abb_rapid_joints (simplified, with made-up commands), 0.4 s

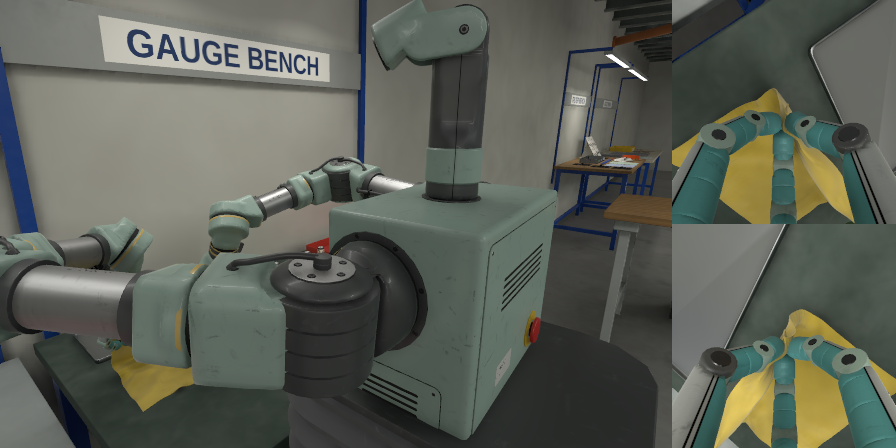R joints 97 13 -106 90 -133 85 60, 600 -18 949, 41 -2 -91, -91 3 -41, 4, tips 0 -9 147, 8 6 147, -9 6 147. L joints 95 38 -103 100 -133 80 43, 607 188 949, 41 -2 -91, 91 -3 41, 4, tips 0 10 147, 9 -6 147, -8 -6 146. Torso joints 374. Base. Camera -167 452 1372, 62 -74 -26, -77 -64 0
T_ROB_R: MoveAbsJ [96.6,12.9,-105.7,90.0,-133.3,85.5,59.7], v10, fine, tool0;
T_ROB_R: g_MoveTo 3.9;
T_ROB_R: Set_thumb [0.0,-8.8,147.1];
T_ROB_R: Set_index [8.2,6.4,146.8];
T_ROB_R: Set_middle [-8.9,5.8,146.6];
T_ROB_L: MoveAbsJ [94.7,37.8,-102.8,99.7,-133.2,80.0,43.0], v10, fine, tool0;
T_ROB_L: g_MoveTo 4.1;
T_ROB_L: Set_thumb [0.0,9.7,147.2];
T_ROB_L: Set_index [8.8,-5.6,146.6];
T_ROB_L: Set_middle [-8.3,-5.6,146.5];
Set_torso [373.8];
Set_base [0.0,0.0,0.0];

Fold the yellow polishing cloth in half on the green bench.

T_ROB_R: MoveAbsJ [96.0,13.8,-108.5,101.8,-143.4,87.9,71.9], v150, fine, tool0;
T_ROB_R: g_MoveTo 1.8;
T_ROB_R: Set_thumb [0.0,-6.0,145.9];
T_ROB_R: Set_index [8.4,5.2,146.7];
T_ROB_R: Set_middle [-8.3,5.1,147.1];
T_ROB_L: MoveAbsJ [92.5,41.9,-104.4,111.7,-144.6,80.6,53.6], v150, fine, tool0;
T_ROB_L: g_MoveTo 2.2;
T_ROB_L: Set_thumb [0.0,7.8,146.4];
T_ROB_L: Set_index [9.0,-5.0,146.8];
T_ROB_L: Set_middle [-8.0,-5.0,146.9];
Set_base [0.0,-0.1,0.0];
